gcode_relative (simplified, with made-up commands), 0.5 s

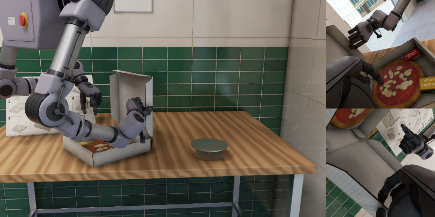R 351 -145 194, 99 5 14, -5 100 -2, 0, tips 15 36 108, 21 50 110, 5 45 63, -12 42 56, -28 40 51. L 269 138 138, 0 -12 -99, -6 99 -12, 47, tips 15 -3 123, 24 -87 124, 5 -43 74, -11 -40 66, -27 -38 60. Base. Camera -556 -1038 506, 72 65 -24, 67 -74 0

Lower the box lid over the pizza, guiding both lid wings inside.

T2 G91 G1 X62.2 Y47.8 Z70.2 A1.2 B0.0 C13.2 S47.7
T2 M100 (index) 0.4 -2.9 0.7
